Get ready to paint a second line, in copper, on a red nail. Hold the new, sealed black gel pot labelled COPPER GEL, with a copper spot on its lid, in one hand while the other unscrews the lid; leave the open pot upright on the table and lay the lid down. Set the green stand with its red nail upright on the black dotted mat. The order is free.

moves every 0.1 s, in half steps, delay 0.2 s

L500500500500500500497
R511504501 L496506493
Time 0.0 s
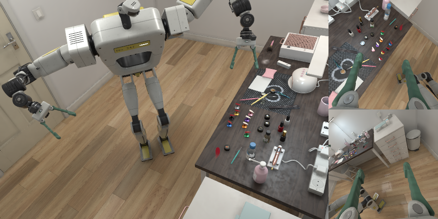C544 R348722471580552470448533421124e265699564 L587717550490585448401491505124e569626659

R528508501497500499494 L489514478497498499491
R549514501494498496500 L483524461496496499500
R568522501492496496494 L477532449494496500493
R582526501492496494500 L471540436493496498500
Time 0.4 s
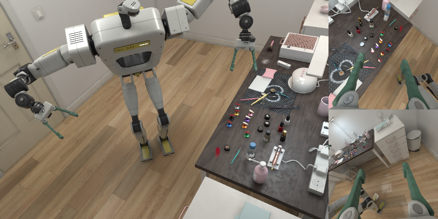C544 R351723471580552469448533421118e265699564 L586719548491584447400492505115e570627658

R593528501489498493495 L466546427493494498492
R589528503490498495500e503492476 L467542431491494499500
R575524503492498494500e501480472 L473534444493496498500
R564520502492498494500 L476530451493496498500
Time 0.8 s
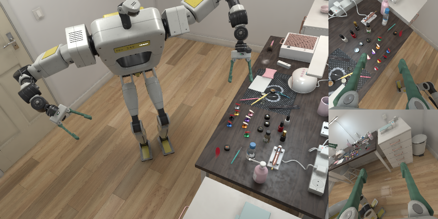C544 R371729472583546468452529417107e266700561 L579729532493581442400493501100e579635649

R561520501492498494495 L476530453493496498493
R561520501492500496500e524556475 L476530451
R563520500494500496500e533580479 L478532451497496499500
R566520502494498496495 L478532451497496499493
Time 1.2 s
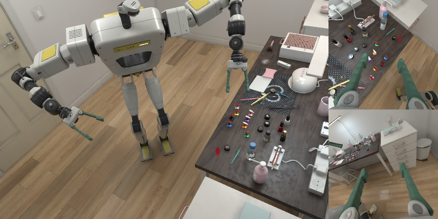C544 R385734472585542467455526415102e267698554 L573735521496579439400494499093e587647640

R566520502492496496500 L476530451497496499500
R564520502492498496500 L476532451497496499500
R566520502494498496495 L477534449499494498492e504628436
R574522501492498494500 L473536444501494497500e496624423
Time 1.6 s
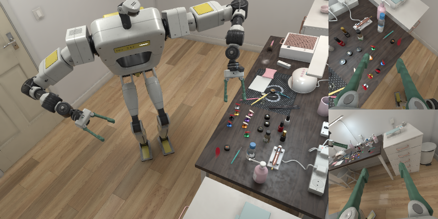C544 R399738472587538467457523413097e275714549 L568742510498578437400494496086e593668630

R580526501492498494495 L471538436501496496492e486610412
R587528503492496494500 L467546431503494497500e479598402
R594528503490496495494 L463548426505494496492
R595532503490498495500 L461548424505494496500
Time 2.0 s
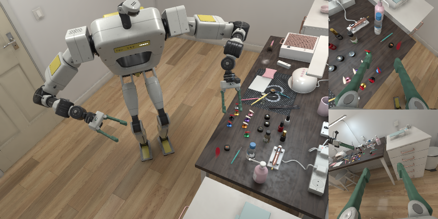C544 R416743473589532467459520411087e287730545 L562751497501578438400496493071e592694614

R598532504490498495495 L463548426505494496492
R598530504490496495500 L466550427505494496500
R597530502489496493495 L468550426505494496500
R595532503489498493500 L478548438504494499500
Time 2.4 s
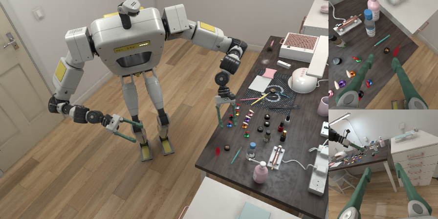C544 R438750474591526467463514408076e304745542 L554762481505581441401498489056e585710592

R595532503490498495495 L490546451
R598532504490498495500 L502540466
R598532504489498493495 L505530477
R595532503489498493500 L505516488
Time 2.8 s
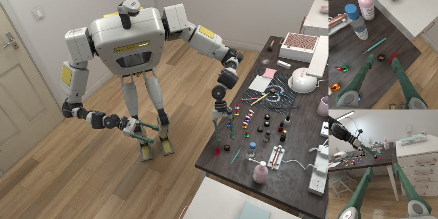C544 R460757474593519468466509406067e323755541 L550772468508582444401500486056e576718577

R595530501490498495496
R587528501492498496500e580512501
R574526501492498496500
R555520501494500496500
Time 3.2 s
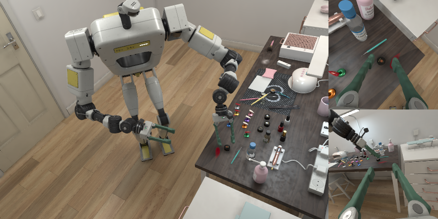C544 R481763475594512469469503405058e342760540 L550775465508582443401500485056e574720576

R537514498497500497500
R519508500
R506502500498500501497
L500500500
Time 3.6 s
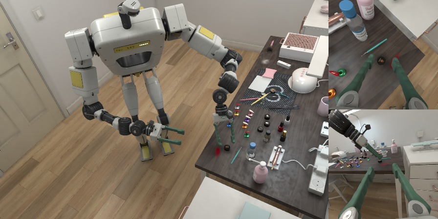C544 R492767475595508470470500405058e354761540 L551775466508582443401500485056e574720577

hold
hold
hold
hold
L504508492
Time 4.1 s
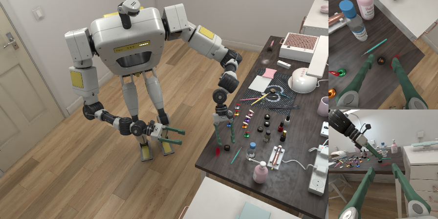C544 R493767475595508470470500405055e355761540 L551775465508582443401499485056e574720577

L508518485499500498497
L506528485
L505534490500500500500
L503530495
L500524500
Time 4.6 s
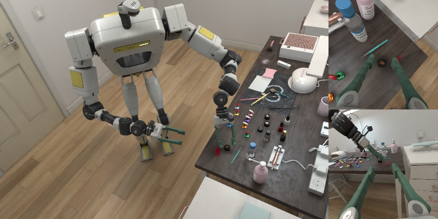C544 R493767475595508470470500405055e355761540 L552778463509582443401500485054e573721576

L501518502
L500512500
L500506500
hold
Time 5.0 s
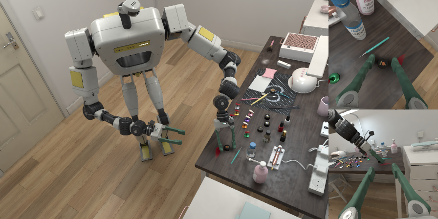C544 R493767475595508470470500405055e355761540 L552784463508582443401500485053e572723577

hold
L500496500
L500488500500500500490
L500488500500500500460
L500494500500500500460
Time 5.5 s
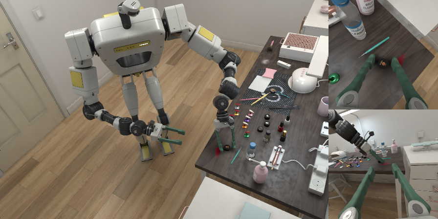C544 R493767475595508470470500405055e355761540 L552784463508582443401500486053e572723577

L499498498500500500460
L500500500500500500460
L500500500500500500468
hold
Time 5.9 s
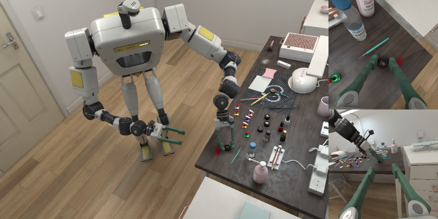C544 R493767475595508470470500405055e355761540 L552783463508582443401500485036e573722577

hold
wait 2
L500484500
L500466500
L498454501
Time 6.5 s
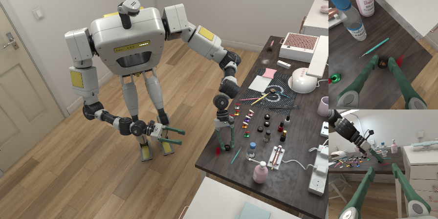C544 R493767475595508470470500405055e355761540 L552782463508582443401500486031e573722577

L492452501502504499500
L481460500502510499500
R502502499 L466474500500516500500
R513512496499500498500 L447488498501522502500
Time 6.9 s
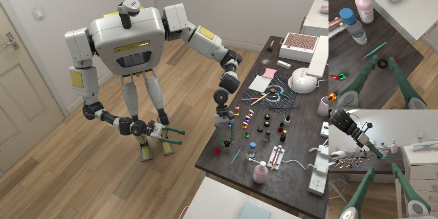C544 R493767475595508470470500405055e355761540 L551772463507582443401500488032e574719575

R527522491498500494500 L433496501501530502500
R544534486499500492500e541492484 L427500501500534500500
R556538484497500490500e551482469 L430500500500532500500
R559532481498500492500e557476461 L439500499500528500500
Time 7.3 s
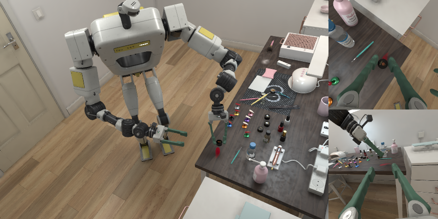C544 R497771474595505470470500405055e358761540 L539770463497582443400500506032e573718573

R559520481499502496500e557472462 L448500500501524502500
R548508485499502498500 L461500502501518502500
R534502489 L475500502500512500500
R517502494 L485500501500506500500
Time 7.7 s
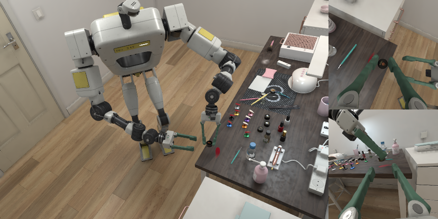C544 R510777470595500470470500405055e370756532 L526770463485582445403500526031e571719570

hold
R500500500
hold
hold
R516500497e515490489
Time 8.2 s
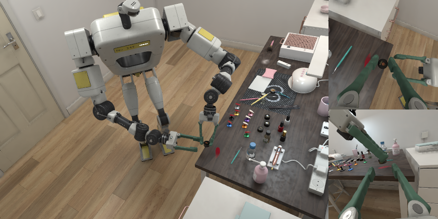C544 R513777469595500470470500405055e376754531 L523770463483582445405500530031e570719569

R532500489500500500497e533480479
R544500486
R548502485500500500495 L502500499
R542498486
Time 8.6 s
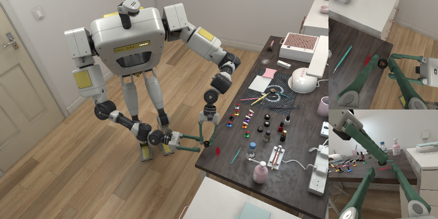C544 R517777467595499470470500405055e379752528 L523770463483582445405500530031e570719568

R530500490501500502500
R515500495
R506500498
hold
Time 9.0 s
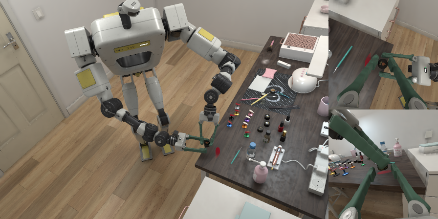C544 R526777465595499470470500405050e391747527 L523770463483582445405500530031e570719568

R500500500500500500460
R500500500500500500460
R500500500500500500460
R500500500500500500461
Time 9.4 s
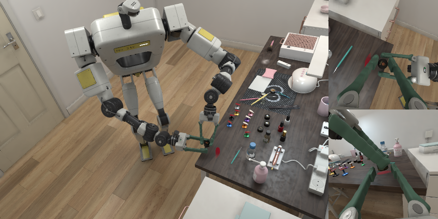C544 R526777465595500470470500405044e391746526 L523770463483582445405500530031e570719569

hold
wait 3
L500500500500500500516
hold
hold
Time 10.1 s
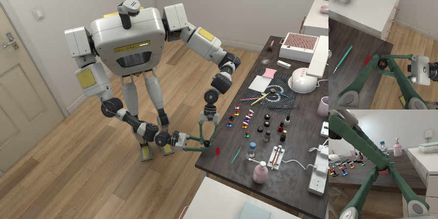C544 R526777465595500470470500405030e391746526 L523770463483582445405500530031e570719568

hold
hold
hold
L498500501506500498500
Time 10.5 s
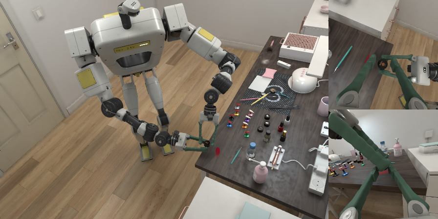C544 R526777465595500470470500405030e392746527 L523770463483582445405500530047e570719568

L499502503517500494500e490466455
L501502502527500491500e484442432
L503500503532500489500e476434420
L500500506534500489500e469426418
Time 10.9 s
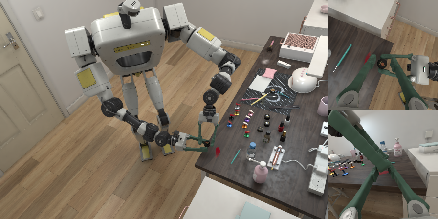C544 R526777465595500470470500405030e392746527 L523770463485587452405500530047e569716564

L498500507532500489500e468410422
L499500504532500489497e463400426
L504502505534500489500e451400428
L504502505532500489500e437414428
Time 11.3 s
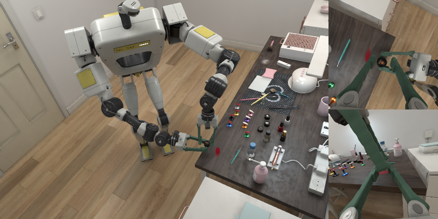C544 R526777465595500470470500405030e392746527 L523771464492596475405500530047e564700548

L504502505529500491500e431432438
R500498500 L503502503523500493500e436452453
hold
hold
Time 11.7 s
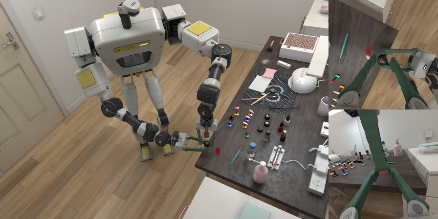C544 R526777465595500470470500405030e392746527 L524771465498600495405499530044e551682533

hold
R500500500 L500500500499500498460
L500500500499500498460
L498500501500500500460
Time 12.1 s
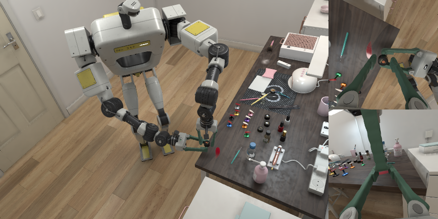C544 R526777465595500470470500405030e391746526 L524771465500600500405500530044e547679530

L500500500500500500466
hold
hold
hold
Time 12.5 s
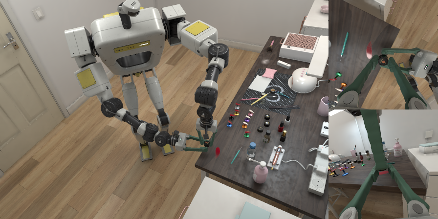C544 R526777465595500470470500405030e391746526 L524771465500600500405500530031e547679530

hold
L500500500500476500500e500488500
L500498500500452500500e499478498
L500498500500434500500
L500500500500420500500e500502500
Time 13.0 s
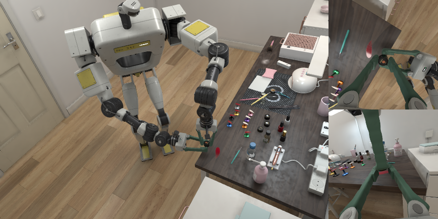C544 R526777465595500470470500405030e391746526 L524772465500600500402500518030e547678530

L500500500502414499500
L502498499502410499500
L500500500502406499500e496508499
L500500500502404499500
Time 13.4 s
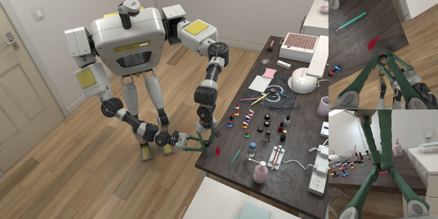C544 R526777465595500470470501405030e391746526 L524771465500600500409500459030e547677530

L500498500502404499500e496498499
L500498500502404499500e495492497
L502498499502404499500
L500500500502404499500e495498497
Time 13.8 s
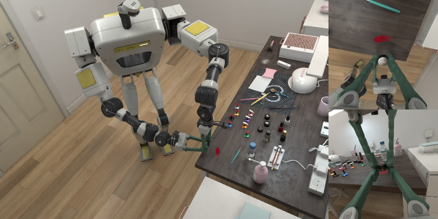C544 R526777465595500470470501405030e391746526 L524771465499600499459499409030e547679530

L500500500502404499500
L500498500502406499500e495496497
L500498500502406499500
L500498500500404500500e500496500
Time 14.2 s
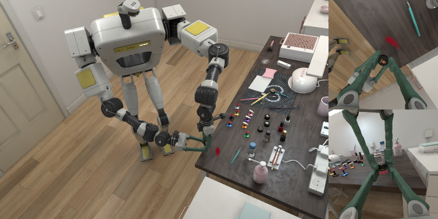C544 R526777465595500470470501405029e391746526 L524771465500600500530500405030e547679530

L500500500500404500500
L500500500500404500500e497496497
L499500498500414500500e497490497
L501498497500432500512e497484497
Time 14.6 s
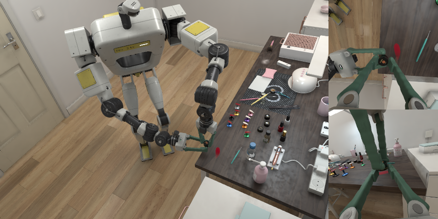C544 R526777465595500470470500405030e391746526 L524771465500600500586500449030e547679530

L502498499500458500500
L502498499500482500500
hold
hold
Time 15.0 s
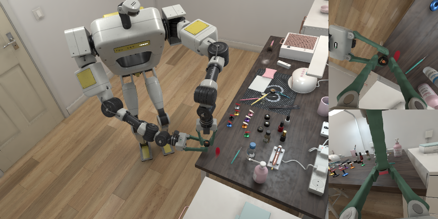C544 R526777465595500470470500405030e392746526 L524771465500600500599500489039e547677530

L497502499500516500500e497482497
L500500500500538500500
L500498500500562500500
L500500500500584500500
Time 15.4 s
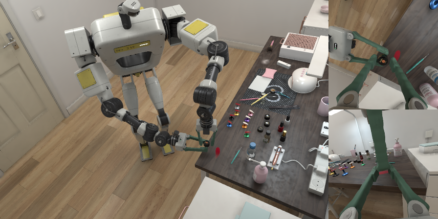C544 R526777465595500470470500405030e391746526 L524771465500600500598500482042e547675530

L500500500500598500500
L500500500500600500500e495474497
L500500500500600500500
L500498500500600500500
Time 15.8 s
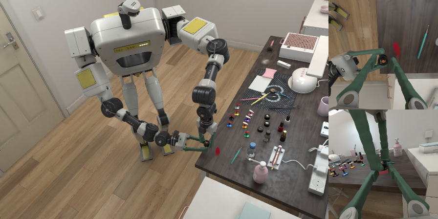C544 R526777465595500470470500405030e391746526 L524771465500600500567500426042e546672530

L500500500500600500500
L500500500500600500500
L500500500500602500500
L500498500500604500500e491472499
